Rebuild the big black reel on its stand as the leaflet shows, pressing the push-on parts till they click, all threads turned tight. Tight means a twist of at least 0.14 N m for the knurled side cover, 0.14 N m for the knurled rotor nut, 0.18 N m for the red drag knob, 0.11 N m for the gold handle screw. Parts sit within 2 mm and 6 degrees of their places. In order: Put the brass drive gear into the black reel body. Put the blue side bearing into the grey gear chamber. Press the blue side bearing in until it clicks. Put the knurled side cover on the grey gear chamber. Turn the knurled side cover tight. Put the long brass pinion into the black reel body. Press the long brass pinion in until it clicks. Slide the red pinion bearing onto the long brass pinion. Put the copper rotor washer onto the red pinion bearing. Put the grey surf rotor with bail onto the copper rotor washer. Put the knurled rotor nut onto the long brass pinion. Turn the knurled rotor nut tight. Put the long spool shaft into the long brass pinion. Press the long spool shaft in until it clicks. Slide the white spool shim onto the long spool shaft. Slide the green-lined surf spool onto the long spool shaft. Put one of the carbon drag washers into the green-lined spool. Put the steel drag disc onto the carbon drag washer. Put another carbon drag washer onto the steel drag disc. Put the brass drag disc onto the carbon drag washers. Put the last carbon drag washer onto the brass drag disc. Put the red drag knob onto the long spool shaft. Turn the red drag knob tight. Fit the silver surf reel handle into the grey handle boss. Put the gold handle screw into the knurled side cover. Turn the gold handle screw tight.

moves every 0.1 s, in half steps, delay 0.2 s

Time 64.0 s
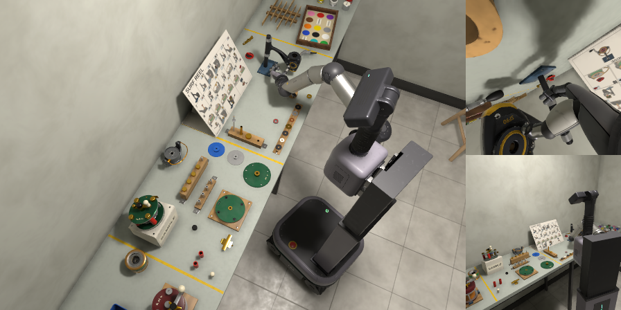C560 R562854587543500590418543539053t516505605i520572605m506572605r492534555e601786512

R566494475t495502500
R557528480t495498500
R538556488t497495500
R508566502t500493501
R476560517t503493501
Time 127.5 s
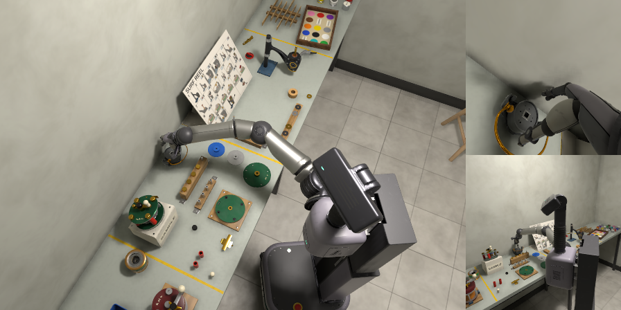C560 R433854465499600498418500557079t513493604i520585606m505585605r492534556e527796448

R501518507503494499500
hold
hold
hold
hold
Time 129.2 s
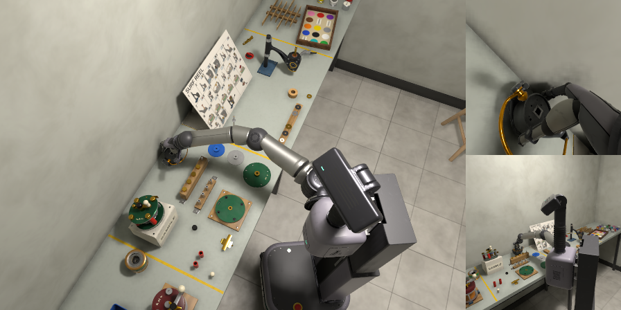C560 R431867466500600500413500549079t513493604i520585606m505585605r492534556e524804445

Rt500505500i500498500m500495500
Rt500505500i500499499
Rt500504500m500495500
Rt500504500i501507498m500495500
Rt500502500m500495500
Rt500499500m500499500
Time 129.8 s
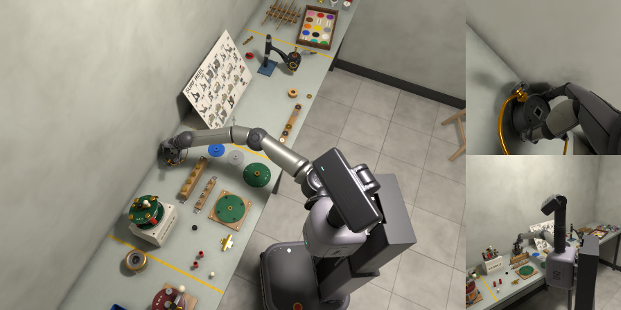C560 R431867466500600500413500549068t513499605i519580607m505580605r492534556e524804445

Rt500510501i500499501m500495500r500500499
Rt501523500i499492502m500490499r500500497
Rt501532497i499487502m500486498
Rt501528497m500484498
Ri500490501m500482497r500500498
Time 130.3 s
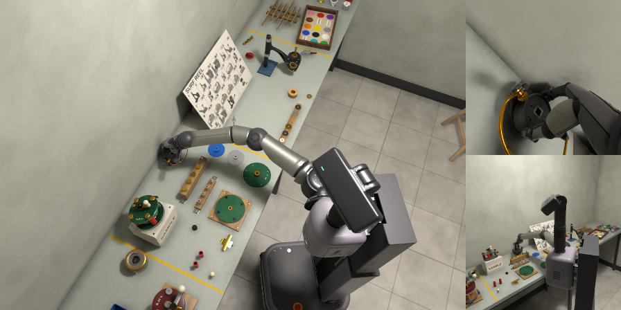C560 R431867466500600500413500549064t513503605i520582606m505578605r492534555e524804445

Rr500500498
Rr500500498
Rt500527496i499492501r500500498
hold
Rr500500498
R502490496
R502476496t499527497r500501498
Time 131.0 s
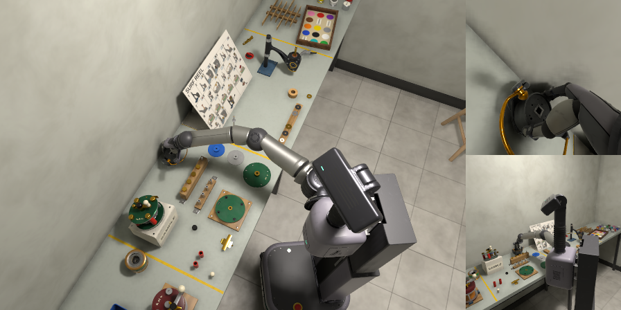C560 R431867466500600500413500549061t514504605i520579607m504578605r492534550e524804445

R507452495
R521428490
R536408482
R548394475m501483498r500501499
R557386473e566456547
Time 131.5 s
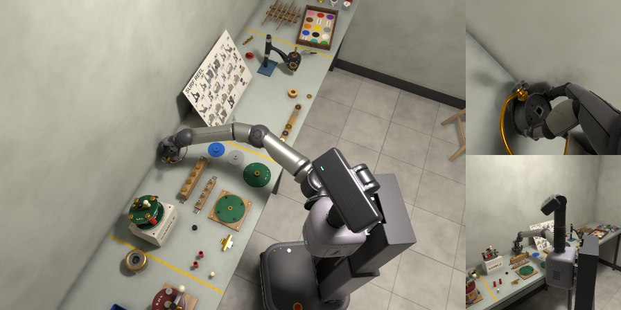C560 R433860466500600500413500549061t512504605i520579607m504578605r492535548e526801447

R560384470
R560386470
R557392471
R548408475
R537428481
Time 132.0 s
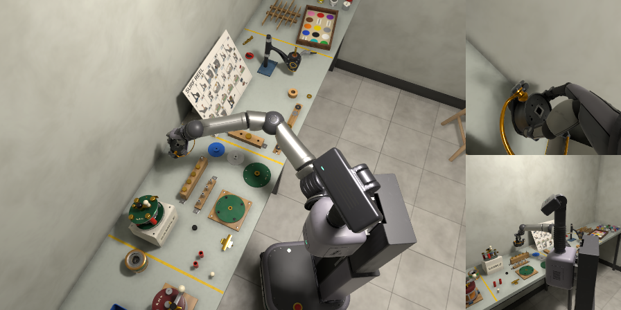C560 R443838460500600500413500549061t512504605i520579607m505578605r492536547e538792456

R524452488
Rt502527497
hold
hold
hold
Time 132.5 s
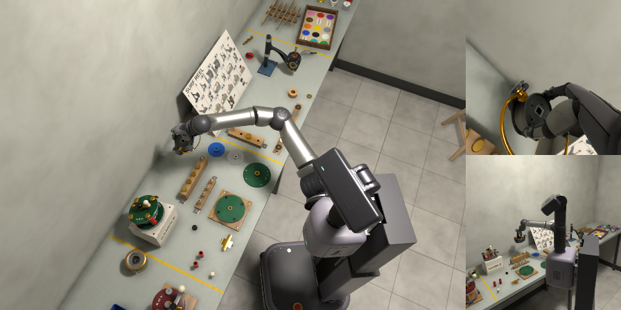C560 R449826458500600500413500549061t512504605i520579607m505578605r492536547e545789459

B499498500
B495494500
B490487500
B484480500
B479473499
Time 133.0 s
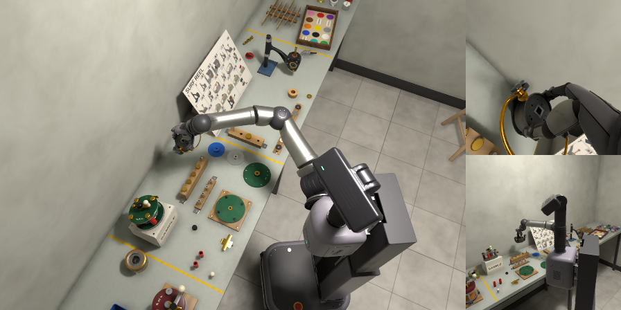C560 R451826460500600500413500549061t513504605i520579607m505578605r492536547e546789461

B474467499
B470461499
B466456499
B462452499
B459448499
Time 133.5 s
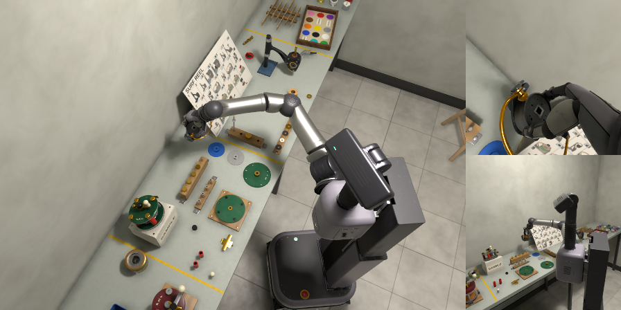C560 R462826476500600500413500549061t513504605i520579607m505578605r492536547e555789475

B457445499
B456443499
B454442498
B454441498
B454441499
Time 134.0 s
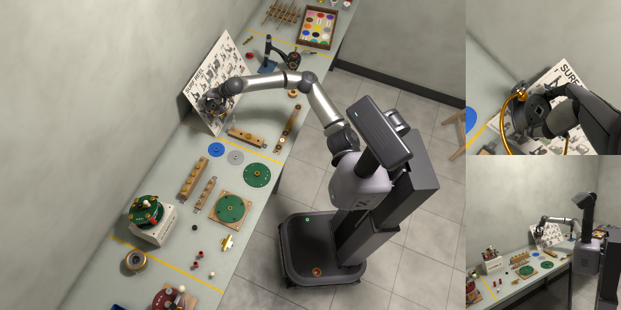C560 R481826506500600500413500550061t513504605i520579607m505578605r492536547e574789504

B455442499
B456444499
Rt503527497i499493501 B459447499
B462451499
B465456499
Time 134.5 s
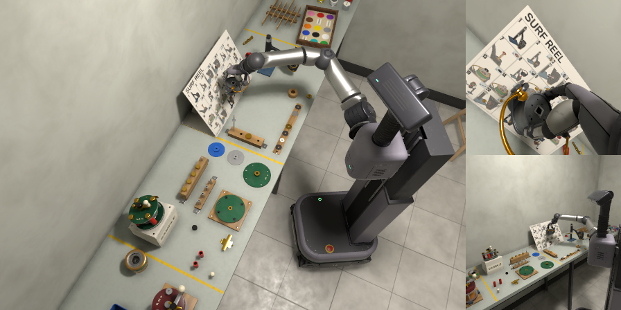C560 R503826538500600500413500550061t513504605i520579607m505578605r492536547e596789535

B469461499
B473466499
Rt500527497i499492501 B478472499
B483478499
B489485500
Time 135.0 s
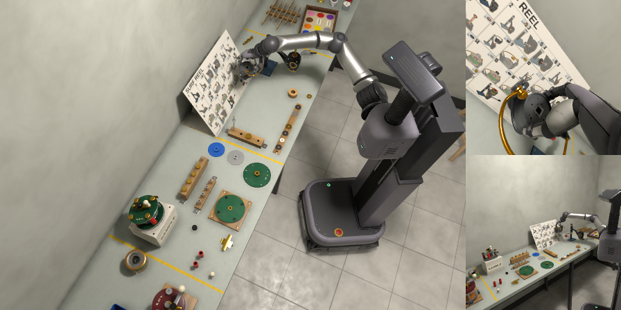C560 R518826560500600500414500550061t515504605i520579607m505577605r492536547e612789559

B494492500
hold
Rt499527497
hold
hold
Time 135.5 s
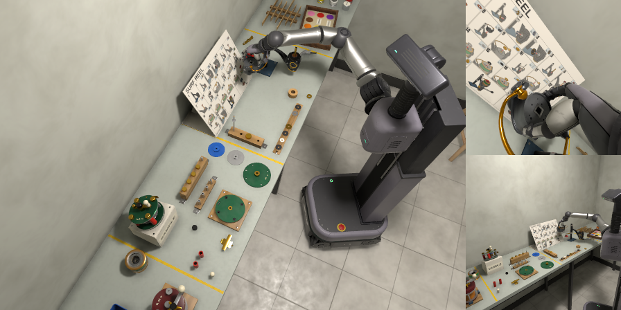C560 R522826566500600500414500551061t515504605i520579607m505578605r492536547e617789566

hold
hold
hold
R511494501500494500500
R523488507500488500500
R543480517500476500500
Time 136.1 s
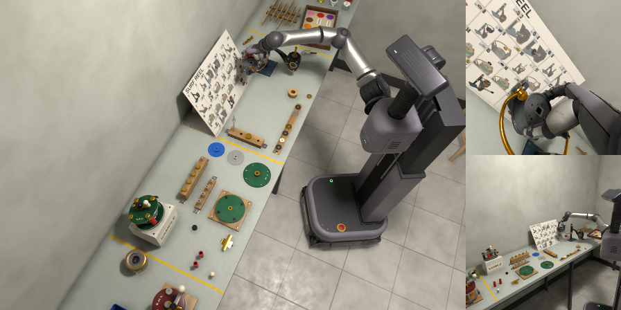C560 R522826566500600500413500550061t513504605i520579607m505578605r492536547e617789566

R560474524500466500500
R572470530500458500500
R578466533500454500500
R581464534500452500500
R581464534500452500500
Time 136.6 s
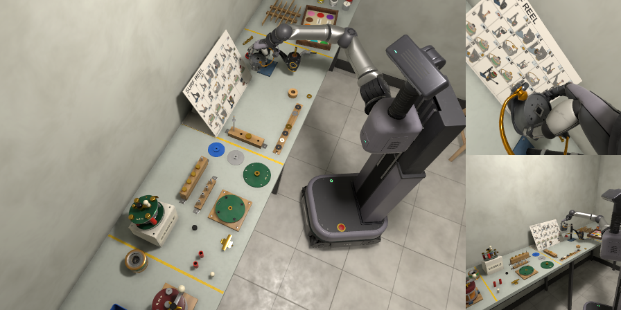C560 R533822571500600500405500530061t513504605i520579607m505578605r492536547e628795572

R583466535500452500500
R584466534500450500500
R584466534500450500500
R583466535501450498500
R581466534501452498500
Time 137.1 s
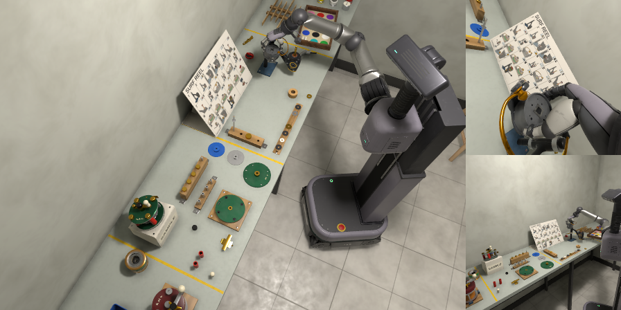C560 R548816578500600500400500500061t513504605i520579607m505578605r492536547e637803575

R581464534501452498500
R581464534500452500500
R581464534500450500500
R578468533500452500500t499527497i500493501
R572472530501456498500
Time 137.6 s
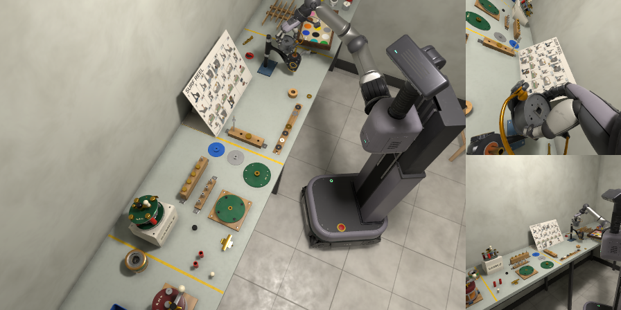C560 R564809586500600500406500466061t513504605i520579607m505578605r492536547e642808575

R555486524501468498500
R537500515501478498500
hold
hold
hold
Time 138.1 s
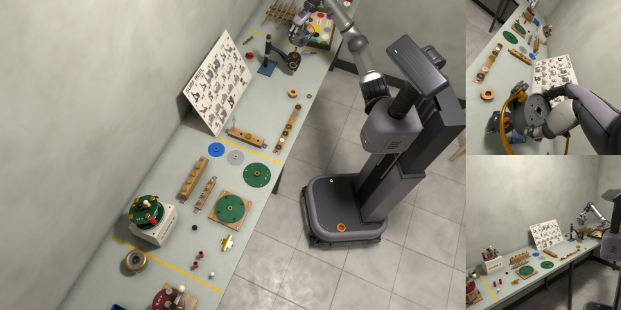C560 R576806591500600500417500444061t512504605i520579607m505578605r492536547e643808575

Rt502526497m499482498
hold
hold
R501498498
hold
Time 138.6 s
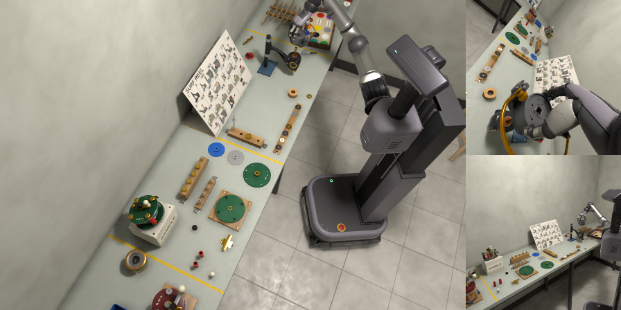C560 R577807592500600500418500443061t513504605i520579607m504578605r492536547e643808575

hold
R502508501496500500500
R502518505488500501500
R501532512479500501500
R501540516475500501500
R502540514477500502500
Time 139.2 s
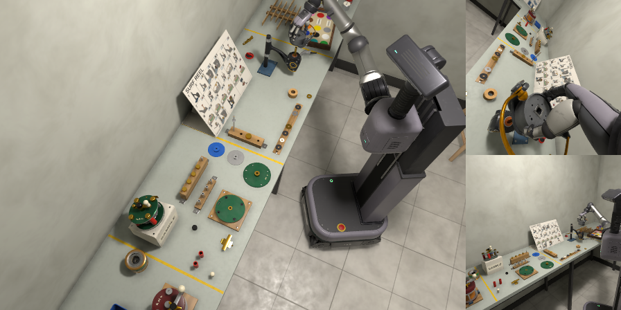C560 R577809592500600497418498443061t513504605i520579607m504578605r492536547e643809575

R504534511482500500500
R502526505488500501500
R502518501e506502501
R500512496e509502500
R499506493
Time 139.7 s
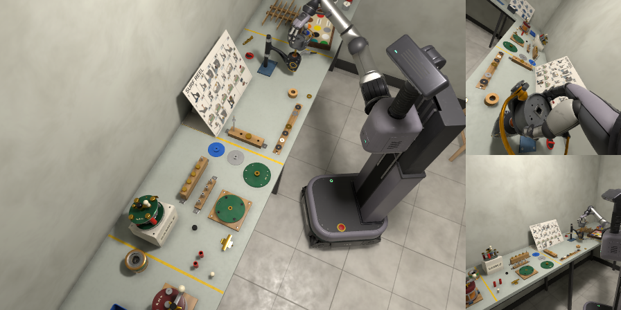C560 R577816594500599483418490444061t513504605i520579607m504578605r492536547e644811575

R499502488
R496502489
R498502490
R499500493503500499500
R498500490512500499500
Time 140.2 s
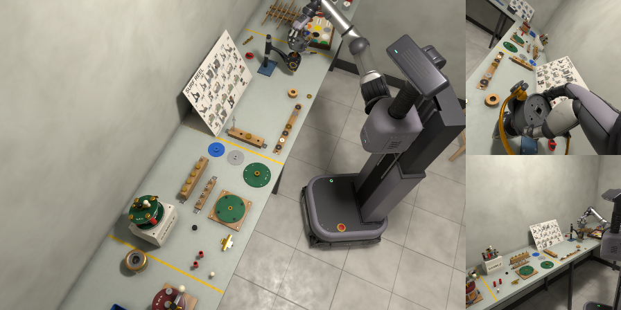C560 R577817593500599483418490444061t513504605i520579607m504577605r492536547e645811575

R497502487521500497500t501527497i498493501m501483498
R497502487527500496500
R498502490527500496500
R499500493
R500498496510500498500
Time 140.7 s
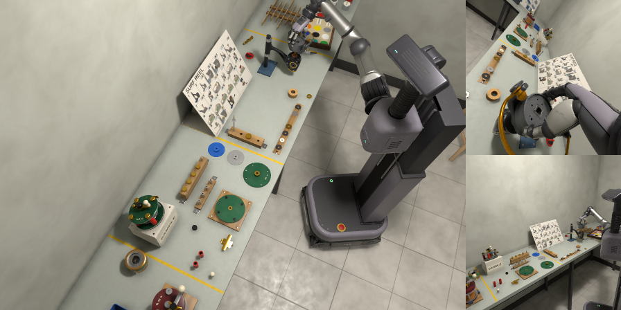C560 R577818592501600494418498443061t513504605i519579607m505577605r492536547e646813575

hold
hold
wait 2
R499498497
R499500497
hold
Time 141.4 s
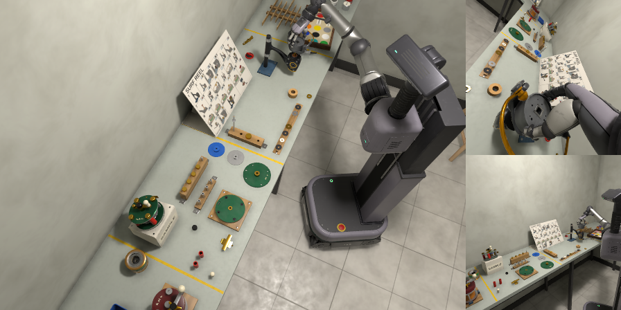C560 R577818592502600500418502443061t513504605i519579607m505578605r492536547e647813575

hold
R499498497
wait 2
R500512496
R500528496
R499544497
R501550498
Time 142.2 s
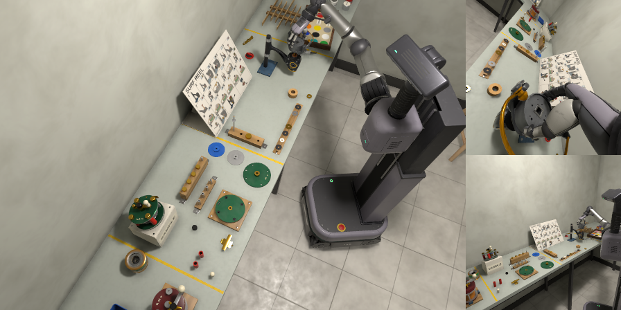C560 R577819592502600500418502443061t513504605i519579607m505577605r492536547e647813575

R499546497
R499536497500498500500
R499520497500492500500
R499510497500484500500t500520499i500494501m501487499
Rt500507500i500498500m500495500
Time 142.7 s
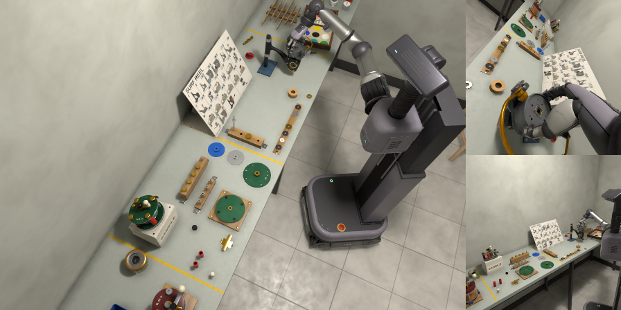C560 R577828592503600500418502443061t513504605i519579607m505577605r492536547e650817575

R501498498500490500500t500499500i500501500m500501500
Rt500498500i500502500m500502500
Rt500497500i500503499m500503500
Rt500497500m500504500
Rt500493500i500504499m500506500r500499504
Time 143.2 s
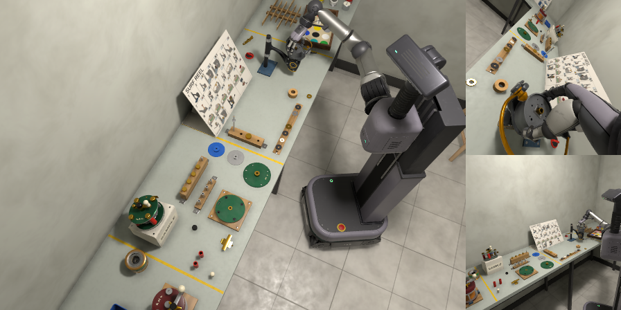C560 R577829592502600500422502437066t513502605i520581607m505579605r492536547e649816575

Ri500508498
Ri500510497r500499504
Rt500498500i500505499r500499504
Rr500499504
Ri500497501
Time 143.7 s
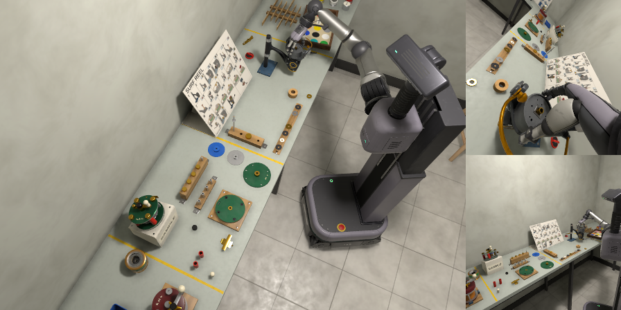C560 R577829592502600500422502437080t513494605i520588605m505585606r492535551e649816575

Ri500497501r500500502
hold
hold
R499482497
R499460497t500505500i500496500m501496500
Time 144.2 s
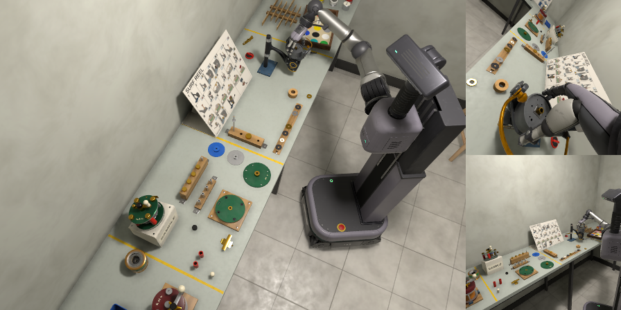C560 R577829592503600500422502437080t512493604i520586605m505585605r492534555e649816575

R499430497500504500500i500495500
R500414496500508500500t500505500i500496500m500496500
R500428491500522500500t500504500i500496500m500495500
R501454485502534501500t500505500i500496500
R501480480502546501500t500505500i500496500m500495500
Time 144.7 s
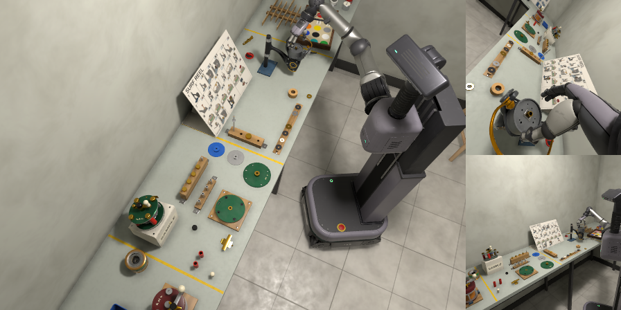C560 R577819592502600500421502439070t513499604i519581605m505581605r492534555e647813575

R501492480502550501500t500505500i500496500m500495500
R501496480500552500500t500505500i500496500m500495500
R501498480500550500500t500505500i500496500m500495500
R499498479500552500500t500505500i501496500m500495500
R501498480502552501500t500504500i501496500m500495500
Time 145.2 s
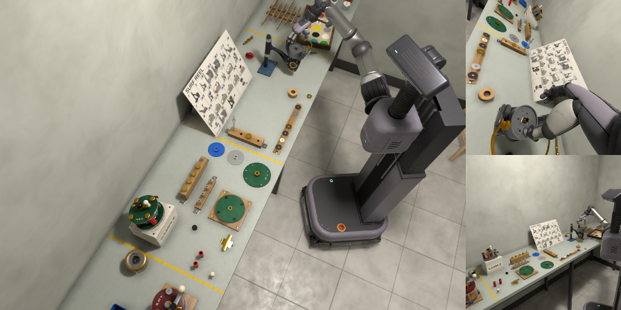C560 R577815589502600500406502467056t513506605i519574605m505574605r492534555e649816575

R499498479502552501500t500504500i500495500m500495500
R501498480501550503500t500504500i500495500m500495500
R501498480499550502500t500504500i500495500m500495500
R501498480499550502500t500504500i500495500m500495500
R501498480500552500500t500504500i500495500m500494500
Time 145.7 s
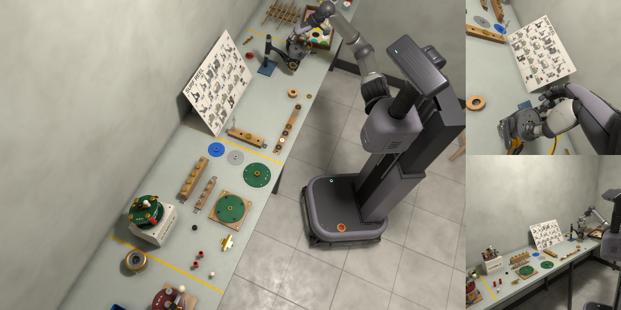C560 R577815585501600500400501502043t513512605i520568605m505566606r492534555e653819574

R499498479502552501500t500504500i500495500m500494500
R499500479502552501500t500504500i500494500m500494500
R499500479502552501500t500504500i500495500m500494500
R501500480500552500500t500504500i500494500m500494500
R501498480500550500500t500504500i500494500m500494500
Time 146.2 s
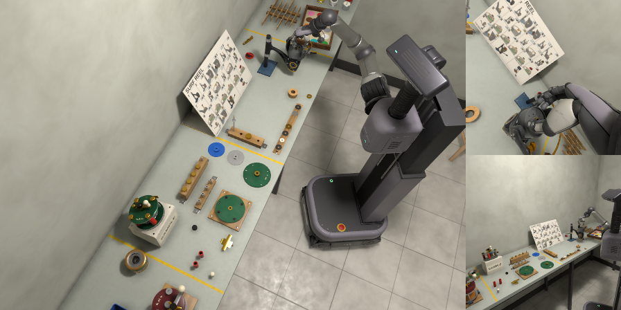C560 R577815581501600500407501537029t513517605i520560605m505558606r492534555e655820574

R501498480502548501500t500505500i500494500m500494500
R500498482502546501500t500505500i500494500m500494500
R501498485502538501500t500505500i500494500
R499498488500528500500t500505500i500495500
R500498491500516500500t500505500
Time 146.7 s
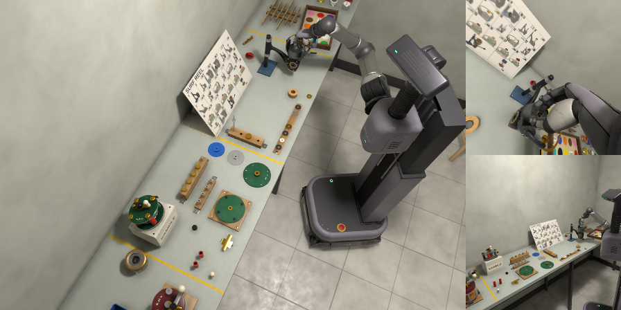C560 R577815578500600500425500566014t513523605i520551606m505549606r492534555e653818575

R500502496t500505500
R499516497t500502500i500498500m500499500
R499532497t500507498i499496499m500496498r500500499
R501548498t500503500i500499500m500499500r499500500
R505552498i500501500r500500501
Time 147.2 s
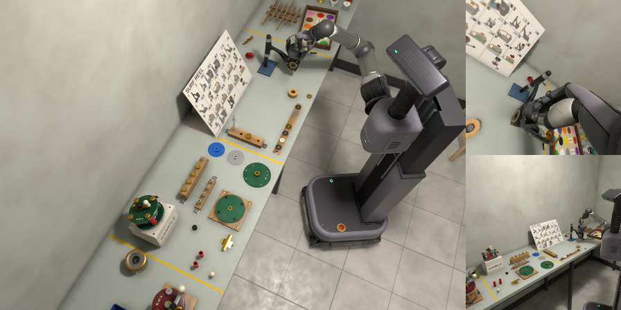C560 R577816577500600500432500573004t513529605i520547606m505547606r492534555e652817575

R517540502r500500501
R527522505m500501500
R523508503
R515500501
hold
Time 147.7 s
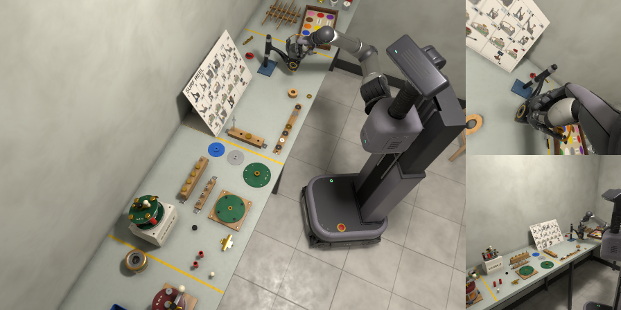C560 R580824578500600500432500573001t513532605i520547606m505546605r492534556e657821573

hold
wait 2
R501500498
R512500504e504516496
R522498509
R532498516
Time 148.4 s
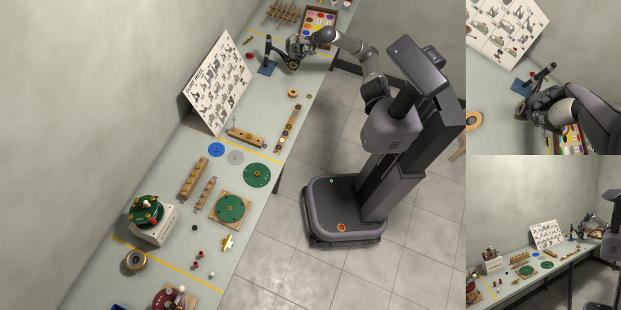C560 R581824578500600500432500573002t513532605i520547606m505547605r492534556e659823573

R534498522
R531500527e527512491
R528498530e530502493
R523498534
R520498535
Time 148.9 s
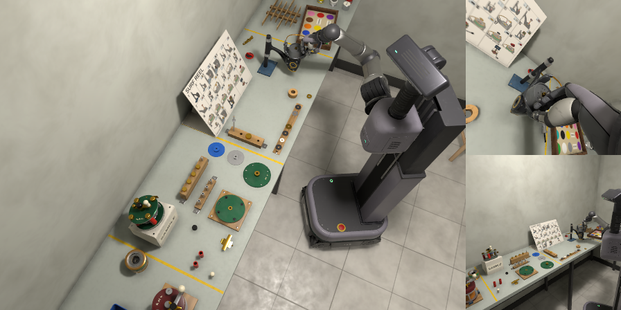C560 R587824581500600500432500573002t513532605i520547606m505547605r492534556e662827571

R515498537
R510500539
R502500539
R500500540
R494498538
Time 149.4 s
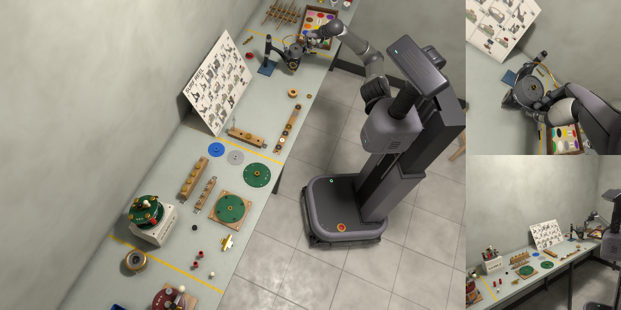C560 R591824589500600500432500573002t513532605i520547606m505547605r492534556e666827570

R491498536
R490498529
R492500521
R493500514
R492498512
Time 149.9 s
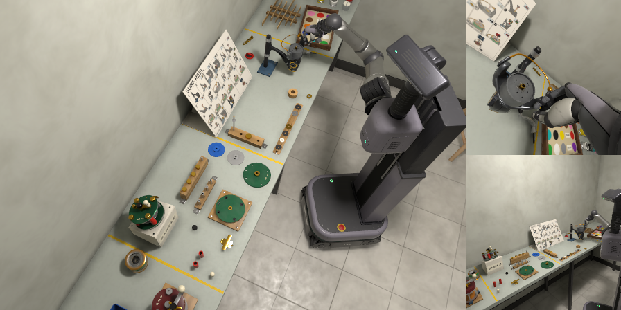C560 R590824597500600500432500573002t513532605i520547606m505547605r492534556e665826571

R490498511
R491498509
hold
hold
R503492495
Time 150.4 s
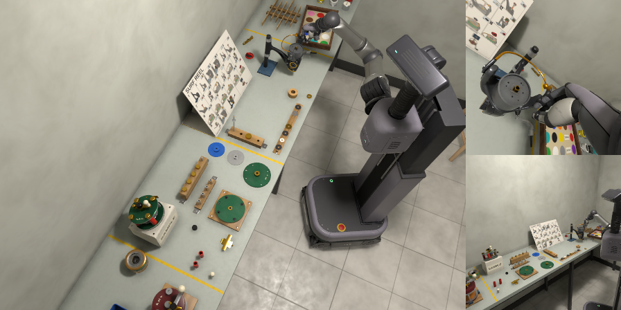C560 R588824600500600500432500573002t513532605i520547606m505547605r492534556e664825572

R505482489
R505458489
R504438493
R502434496
R499444497
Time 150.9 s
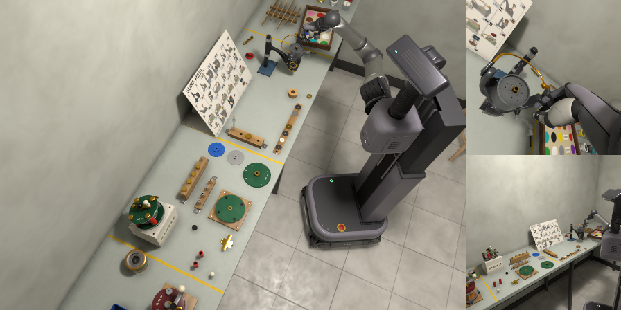C560 R589822599500600500432500573002t513532605i520547606m505547605r492534556e663824572

R499464497
hold
hold
hold
hold
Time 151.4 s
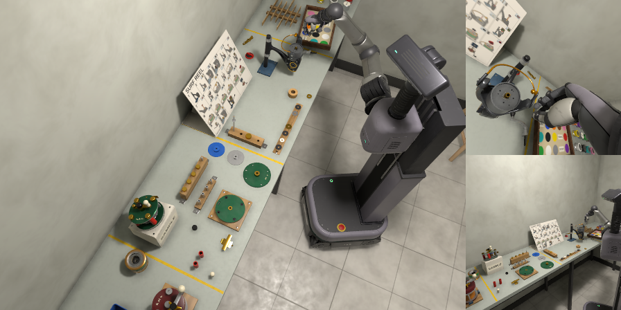C560 R589812599500600500432500573002t513532605i520547606m505547605r492534556e659820574

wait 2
Rt500498500i500502500
Rt499490502i500512503m499495495
Rt499475502i498527502m499487479
Rt500465500i496535499m500488465
R499498497t501467497i496530496m501496465
Ri495518496m501501479
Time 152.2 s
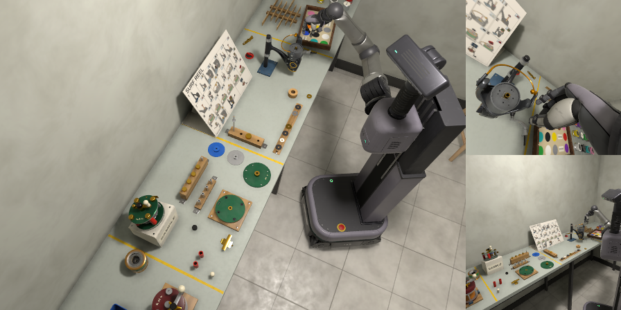C560 R589812599500600500432500573020t512517607i519565608m504537592r492534556e659820574

Rt500489497i496508497
Rm500501497
hold
R500500496500498500500t500509500i499494500
R500502491500492500500t500514496i499488492
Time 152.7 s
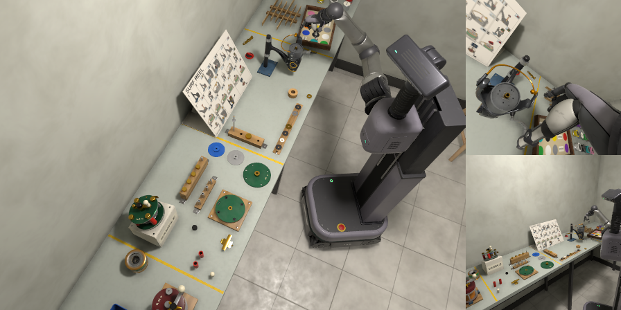C560 R589812599500600500432500573059t513490603i513587605m505536563r492534556e659819574

R502504483500482500500t500516490i500488491
R505508473500470500500t500512487i500489487
R506510465500462500500t501510490i501490492
R507512459500456500500t500502499i500499500
R507512456500452500500t500506499i501495499m500500498r500500498
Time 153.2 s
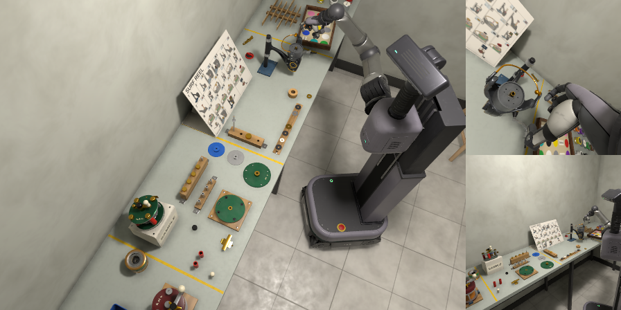C560 R589813597500600500424500566032t513508594i513570594m505536562r492534556e660821573

R507514454500452500500t500504499i500499499m500501500r500500499
R507516454500450500500t500502498i500499497
R507518456500450500500t500502499i500498499m500500501r500500501
R507522456500450500500t500504499i501493498m500500499r500499500e510526489
R507526456500452500500t500501500i500497500m500499500r500500501e508530488
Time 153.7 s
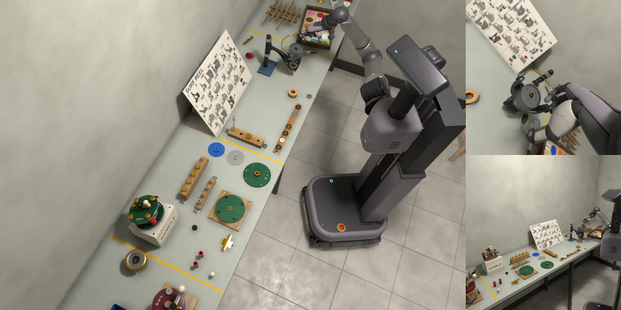C560 R591816588500600500407500538025t513514591i513566592m505537562r492534555e663825572

R507534454498452499500t501504499i501495499m500500499r500500499
R507542454498450499500t500499500i499502501m500500501r500500501
R507550454498450499500i500502500
R507558456500450500500
R507566456500452500500i500501500
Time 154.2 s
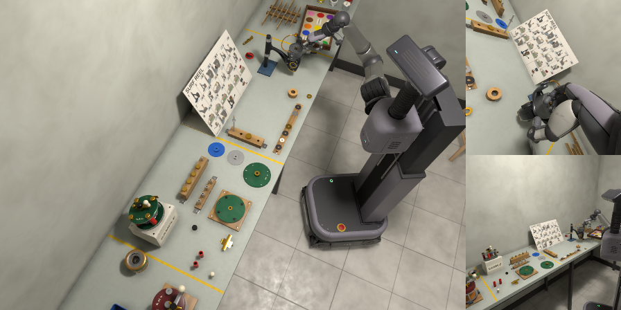C560 R593822580500600500400500504019t514517590i514561591m505536562r492534555e666831569

R507574456500452500500
R509584455500452500500e525540468
R509592455500450500500e526540466
R507598454500450500500e524540465
R507602456500450500500e527528469
